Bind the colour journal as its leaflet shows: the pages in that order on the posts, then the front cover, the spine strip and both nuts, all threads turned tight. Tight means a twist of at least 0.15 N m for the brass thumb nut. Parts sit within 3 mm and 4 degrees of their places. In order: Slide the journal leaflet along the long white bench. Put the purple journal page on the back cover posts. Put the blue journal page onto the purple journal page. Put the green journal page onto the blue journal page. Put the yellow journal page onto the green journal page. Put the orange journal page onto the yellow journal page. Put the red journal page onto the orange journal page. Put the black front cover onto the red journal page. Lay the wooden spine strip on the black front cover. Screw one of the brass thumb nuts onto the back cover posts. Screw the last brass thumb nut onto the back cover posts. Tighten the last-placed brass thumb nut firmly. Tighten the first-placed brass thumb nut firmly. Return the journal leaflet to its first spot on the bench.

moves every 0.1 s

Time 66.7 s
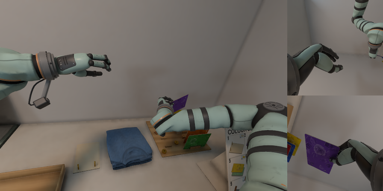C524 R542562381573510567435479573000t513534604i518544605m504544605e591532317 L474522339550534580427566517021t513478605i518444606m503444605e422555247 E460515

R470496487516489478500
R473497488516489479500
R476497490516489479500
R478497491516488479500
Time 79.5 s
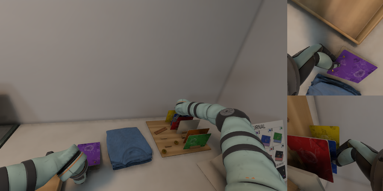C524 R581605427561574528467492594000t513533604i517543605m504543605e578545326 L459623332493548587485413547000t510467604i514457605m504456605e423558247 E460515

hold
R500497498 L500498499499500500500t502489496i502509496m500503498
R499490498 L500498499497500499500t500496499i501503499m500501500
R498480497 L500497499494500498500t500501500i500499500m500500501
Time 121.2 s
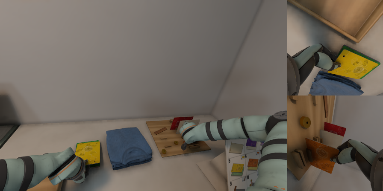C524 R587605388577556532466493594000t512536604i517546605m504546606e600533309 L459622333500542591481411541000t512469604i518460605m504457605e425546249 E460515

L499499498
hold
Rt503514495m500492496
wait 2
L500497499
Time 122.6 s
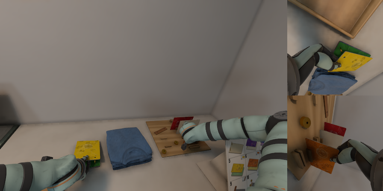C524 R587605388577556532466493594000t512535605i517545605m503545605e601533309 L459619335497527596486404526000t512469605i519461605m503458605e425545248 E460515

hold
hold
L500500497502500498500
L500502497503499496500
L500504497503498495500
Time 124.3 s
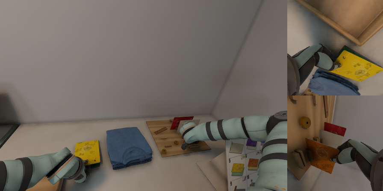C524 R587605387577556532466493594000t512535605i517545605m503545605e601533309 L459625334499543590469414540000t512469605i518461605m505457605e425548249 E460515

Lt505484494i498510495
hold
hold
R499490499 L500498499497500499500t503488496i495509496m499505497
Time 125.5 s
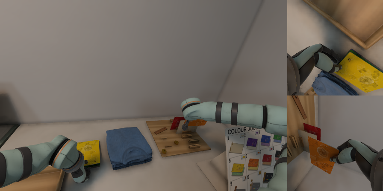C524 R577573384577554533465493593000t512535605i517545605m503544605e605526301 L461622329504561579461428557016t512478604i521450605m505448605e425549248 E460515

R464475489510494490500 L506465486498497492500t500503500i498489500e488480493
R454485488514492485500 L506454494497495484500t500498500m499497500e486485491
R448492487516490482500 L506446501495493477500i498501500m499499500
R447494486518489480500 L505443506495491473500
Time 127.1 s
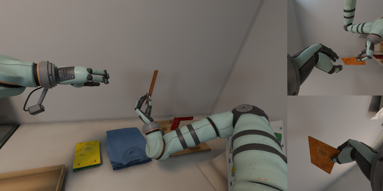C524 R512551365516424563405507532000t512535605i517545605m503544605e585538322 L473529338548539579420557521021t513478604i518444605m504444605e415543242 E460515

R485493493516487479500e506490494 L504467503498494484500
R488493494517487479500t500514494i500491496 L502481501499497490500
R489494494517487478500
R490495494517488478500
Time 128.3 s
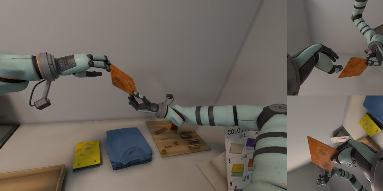C524 R497546357431428490427567514000t512535605i519545605m503544605e596531313 L474523339550534580427566517021t513478604i518444605m504444605e416543243 E460515

R499498499502499498500
R500498499
R500498498
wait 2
R500498498 L500498497
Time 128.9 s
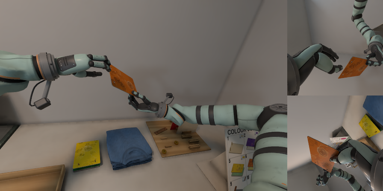C524 R497546357431428490428568515000t512535605i519545605m503544605e596530313 L474523339550534580427566517021t513478604i518444605m504444605e416543243 E460515

R500498497
L500498497
hold
hold
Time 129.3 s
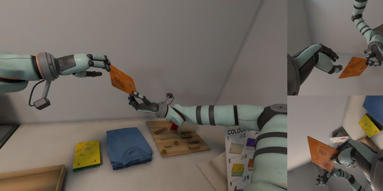C524 R497546357431428490428568515000t512535605i519545605m503544605e596530313 L474523339550534580427566517021t513478604i518444605m504444605e416543242 E460515

L501502504498500498500t500498500i500502500m500503500
L502505511496500495500t500496500i500504500m500505500
L505507515496500494500i500504500m500505500
L508507516497500496500t500497500i500504500m500505500
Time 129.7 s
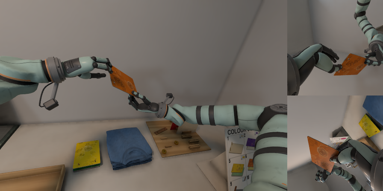C524 R497546357431428490428568515000t512535605i519545605m503544605e596530313 L475526344552535578432572514014t513475604i518447605m504448605e420545246 E460515

L509506514498499498500t500497500i500504500m500505500
L508504510t500497500i500504500m500505500
L505502504t500497500i500505500m500506500
L502500500t500497500i500505500m500506500
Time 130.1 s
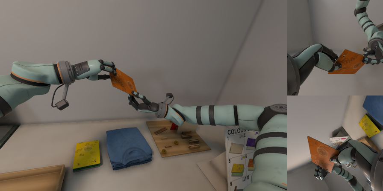C524 R497546357431428490428568515000t512535605i519545605m503544605e596530313 L478528349552535578432572513007t513472604i518451605m504453606e427545250 E460515

Lt500497500i500505500
Rt501514495 L500498498t500496500i500505500
Li500504500
Lt500499499i500502499m500502499
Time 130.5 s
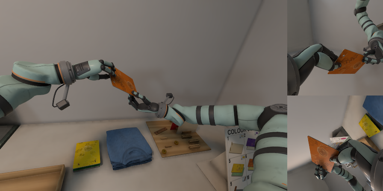C524 R497546357431428490428568514000t512535605i519545605m503544605e596530313 L478528349552535578432572513000t513469604i518456606m503457606e428545250 E460515

Lt501494498i499504498m500504498
Lt501488495i499507496m500506497
Lt501486495i499507496
Li499507497m501506497
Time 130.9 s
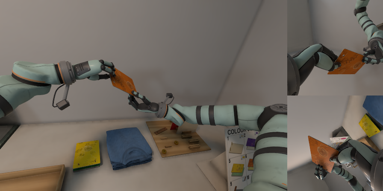C524 R497546357431428490428568514000t512535605i519545605m503544605e596530313 L478528349552535578432572513000t513468604i518458604m503458605e428545250 E460515

hold
hold
R500497498t501507498i499496499m500497499
Rt499500500i500499500m500500501 L500497497
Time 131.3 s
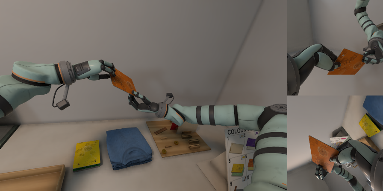C524 R497546357431428490428568514000t513535605i518546605m503544605e596530313 L478528349552535578432572513000t513468604i517458605m504458605e428545250 E460515

R501497498t500499500i500501500m500501500 L500496497
R503499499t500499500i500502500m500502500 L499496497
R510506500t500498499i500502499m500503499 L497498495501501501500
R518514501499500500500i500503500m500503500 L493501491502503504500
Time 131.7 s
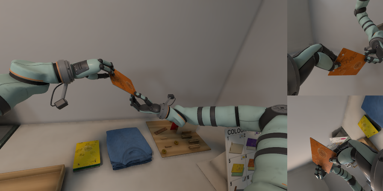C524 R500548357431428490428568514002t512533605i518548605m503547605e597531312 L477527348552535578431571514000t513468604i517458605m504459605e427544250 E460515

R523520503497502503500t500491500i500509500m500508500 L483506483504506510500
R525521506495504506500t500491500 L473511475506509516500
R523518509490506512500t500493500m500506500 L466516468507511521500
R521514511485509517500i499501500 L465520465508511523500
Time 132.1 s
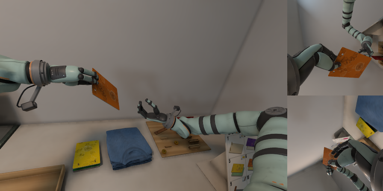C524 R510556361438421500422561512017t512525605i518556605m503553605e597533313 L467533339553541575420554527000t513468604i517457605m504459605e418542244 E460515

R521512513483511519500i499499500 L466523466509511524500
R520510514482512520500 L469525468509510525500
R520509514482512521500 L474528470510509526500
R520509514482512521500 L478532472510507526500
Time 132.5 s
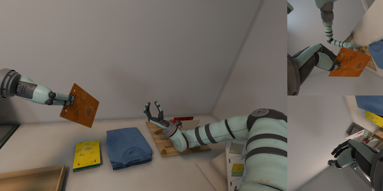C524 R521562370469412535408537514018t512524605i518555605m503555605e594536316 L453546325545549575411512545000t513468604i517457605m504459605e407540235 E460515

R519509514481512521500 L482535476509505527500
R518508514481512521500 L486537479509504527500
R518508514481512521500e490507508 L492539484509503527500
R519507515481512522500 L496541489509502527500
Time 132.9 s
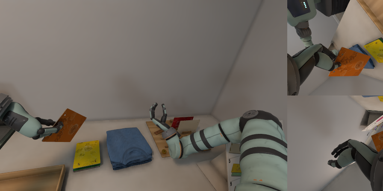C524 R529566377500420559404517522018t512524605i517555605m503555605e591539319 L447562318530553580416475548000t513468604i517457605m504459605e399539226 E460515

R519506515481512522500 L500542494509501526500
R519507515481512521500 L504542498509500526500
R519506516482511521500 L508542503510500527500
R519505516482511521500 L510543508510501527500
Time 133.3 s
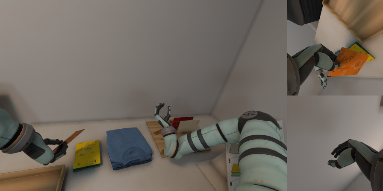C524 R540571386537448577408493539018t512524605i517555605m503555605e591540319 L448584319507547588438433541000t513468604i517457605m504459605e400536226 E460515

R519505516481512522500 L513543513509501526500
R519505517481512522500 L515543518510501526500t499488496
R520505517481511521500 L516542522511501526500
R520504517481511521500 L517541524510502526500
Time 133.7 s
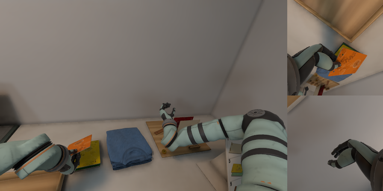C524 R550576395561486578421481558018t512524605i517555605m503555605e592539318 L454603328494534594470410531000t513468604i517457605m504459605e412535239 E460515

R520504518481512521500 L516538522509502522500
R520504518482512521500 L513534518508501517500
R520503518482511521500 L508526511506500511500
R522504518482511521500 L503516504
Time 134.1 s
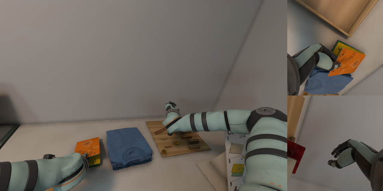C524 R560581403572528564440478577018t512524605i517555605m503555605e593535316 L458616336490524597492403523000t513468604i517457605m504459605e426544249 E460515

R522504518482511521500 L501508500501499501500
R522505518481511521500 L500501499
R523506518482511520500e492497505
R522508517484510518500
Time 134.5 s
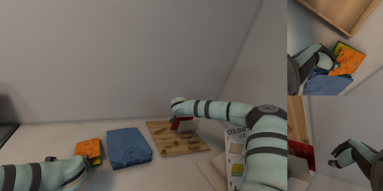C524 R569586411567563539460487591018t512524605i517555605m503555605e592534316 L459618336489523597492403522000t513468604i517457605m504459605e427546250 E460515

R518514513488507514500
R514520508493505509500
R510520503497503504500 Lt499487495
R506516500
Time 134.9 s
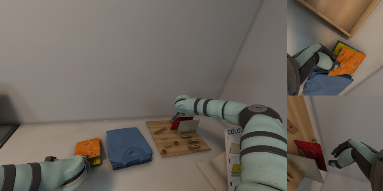C524 R575595414561574528467492594018t512524605i517555605m503555605e589536319 L459618336489523597492403522000t513468604i517457605m504459605e427546249 E460515

R503508499
R501501498500499500500
hold
hold
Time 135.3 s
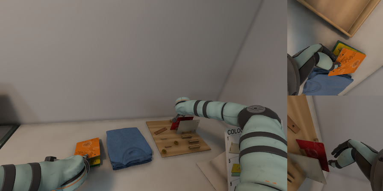C524 R575597415561574528467492594018t512524605i517555605m503555605e589536319 L459618336489523597492403522000t513468604i517457605m504459605e427546249 E460515

R501505499t500503500i500498500m500497500 L500500497498501503500
R503513500t500505500i500495500m500495500 L500502496497502505500
R505516500t500505500m500495500 L501503495496503506500
R505515499499500500500t500505500i500495500m500494500 L501503495494503506500e511494504
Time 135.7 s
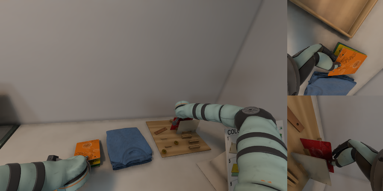C524 R577603415561574528467492594010t513528605i517551605m503550605e588538320 L459619335491528596500404528000t513468604i517457605m504459605e429545250 E460515

R503510499t500505500i500495500m500494500 L500503496494501503500
R501504499t500505500i500495500m500494500 L500503497494500501500
Rt500505500i500495500m500494500 L500504497494500499500
Rt500505500i500494500 L499503498494500498500
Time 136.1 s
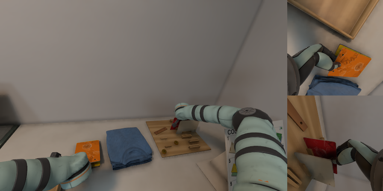C524 R577605415561574527467493594000t512532605i518545606m503544606e587540321 L459622334491536593501407537000t512468604i517457605m504458605e431544251 E460515

Rt501504499i500498499m501498499 L499502499494500498500
Rt501510496i500495497m501497497 L499501499494500498500
Rt502515493i499493495m501495496 L499501498494500498500
L500501498493500497500
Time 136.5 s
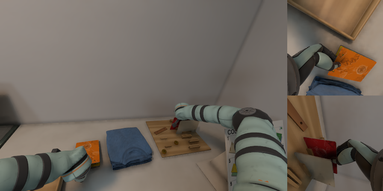C524 R577605415561574527467493594000t513534604i517544604m504544605e587540321 L459623334493545589498411545000t512467604i517457605m504458606e432545252 E460515

Rt501514494i499491497m500494497 L500501498494500497500
L500500498495500498500
hold
hold
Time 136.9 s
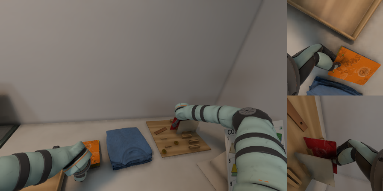C524 R577605415561574527466493594000t513534604i517544605m503544605e587540321 L459624334494551586495414551000t512467604i517457605m504458606e432547252 E460515

hold
R500490498 L500498499497500499500t500493498i500504499m500503499
R498480498 L500498499494500498500t500499500i500501500m500501500
R495470497 L500497498493501497500t500501500i500499500m500499500
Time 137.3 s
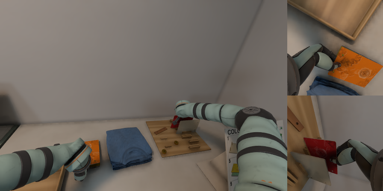C524 R577600415561574527466493594000t513534604i517544605m503544605e588538320 L459624334495556583494417556000t512469604i517456606m504457606e433548252 E460515

R492463496 L500496499492500497500t500502500i500499499m500498499
R489457495 L499496499491500497500t500502499i500499499m500498499
R486454494 L501497497492500497500t500502500i500498500m500497500
R485453494501500499500 L502497492494500498500t500509500i500489500m500491499
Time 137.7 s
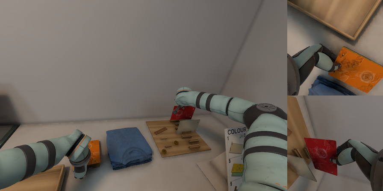C524 R572582413561574528466493594000t513534604i517544605m503544605e591533317 L459624333498566575490425565004t512471604i517454605m504454606e435550253 E460515

R483456492502500498500 L504494487496500498500t501511500i500489500m500488499
R478463487505498494500 L506486484497499497500t501507500
R470472480510496490500 L507476483498498495500t501502500i501496500m499495500
R463482474514494485500e497497501 L506464489498495489500
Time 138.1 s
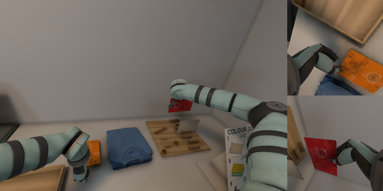C524 R561568407567564538461486591000t513534604i517544605m503544605e592531316 L462616327501569573484429568023t513479604i517444605m504443605e431544251 E460515

R458488470517492481500e493499505 L505456496497493483500
R457491469518491479500e488502509 L504453502496491478500
R459494469518491479500 L504452505496489475500
R461494471517491479500 L504453505496489474500
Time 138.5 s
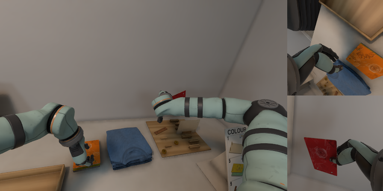C524 R543563395574528561443477579000t513534604i517544605m503544605e589531318 L465597329513570570452443567022t513478604i518444605m503443605e425540248 E460515

R464493472517491478500 L504452505496489474500
R467493473517490478500 L504452505496489474500
R470494474516489478500 L505453505496489474500
R473494476515489478500 L505453505496489474500
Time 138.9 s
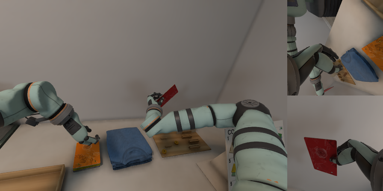C524 R529559384566488574425481564000t513534604i517544605m503544605e584534322 L467577331528567569425471559022t513478604i518444605m503443605e422540246 E460515

R475494478515489477500 L504453504496489474500
R478494480515489477500e492502504 L504453504496489473500
R480494481515488478500 L505454505497489473500
R482493481515487478500 L505454504497489474500
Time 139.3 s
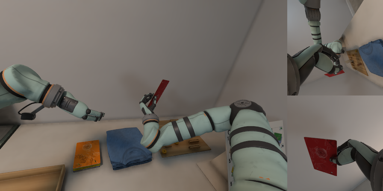C524 R519555376543452577411495546000t513534604i517544605m503544605e582535323 L470557334541557571411507546022t513478604i518444605m503443605e420541245 E460515

R484492482515487478500 L504453504496488474500
R485492484514487478500 L505454504496488474500
R486493485514487477500 L506454504496489474500
R487492485514486477500 L505454504496489474500
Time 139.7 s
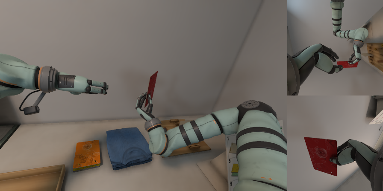C524 R513552369513430570406513531000t513534604i517544605m503544605e586533321 L472539336547547575413538531022t513478604i518444605m503443605e417543243 E460515

R487492486514486478500 L505457503497489475500
R487492486515486478500 L504465502498491479500
R486491486515486478500 L502474501498494485500
R485490486515486478500 L501485500499496492500
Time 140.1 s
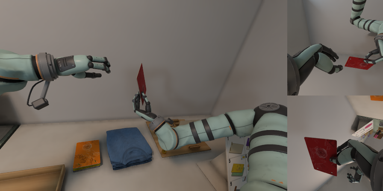C524 R505548363476418552409537518000t513534604i517544605m503544605e593531315 L473524338550536579425564518022t513478604i518444605m503443605e416545243 E460515

R485490486515487478500
R484490486515487478500 L500498498501500499500
R484490486515487479500
R487492489512490483500 L500499498
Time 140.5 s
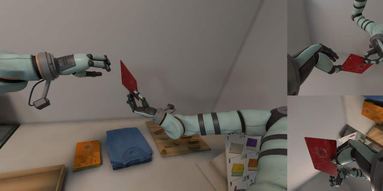C524 R497544355441422522423562513000t513534604i517544605m503544605e598530310 L474523339550534580427566518022t513478604i518444605m503443605e416545243 E460515

R491494493509493487500
R495495496505496493500
hold
hold
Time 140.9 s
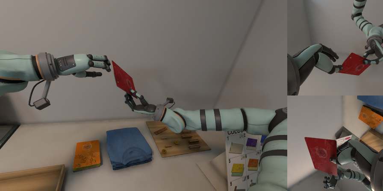C524 R494543354434426514428568513000t513534604i517544605m503544605e599530309 L474523339550534580427566518022t513478604i518444605m503443605e416545243 E460515

L506499501499497502500t500498500i500502500m500502500
L513499505498495504500t500496500i500504500m500504500
R500498498 L516501509498495505500m500504500
L515503512499496505500t500496500i500504500m500504500
